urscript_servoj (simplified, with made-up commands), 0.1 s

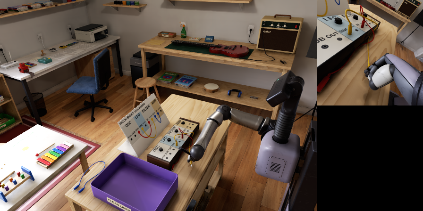R joints 102 6 67 93 83 99 9, 484 24 33, 40 8 -91, -9 -99 -13, 0, tips 19 37 68, 14 41 105, 5 37 63, -8 34 56. Torso joints 700. Base. Camera 143 1022 1068, 40 -76 -52, -90 -44 -4
servoj([1.7860, 0.0978, 1.1768, 1.6165, 1.4427, 1.7337, 0.1529])
rq_move(255)
set_thumb([0.019, 0.037, 0.068])
set_index([0.014, 0.041, 0.105])
set_middle([0.005, 0.037, 0.063])
set_ring([-0.008, 0.034, 0.056])
set_torso([0.700])
set_base([0.000, 0.000, 0.0000])

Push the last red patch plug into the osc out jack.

servoj([1.7457, -0.0234, 1.1544, 1.3237, 1.4697, 1.7724, 0.0075])
set_thumb([0.018, 0.037, 0.068])
set_middle([0.005, 0.036, 0.063])
set_ring([-0.008, 0.033, 0.056])
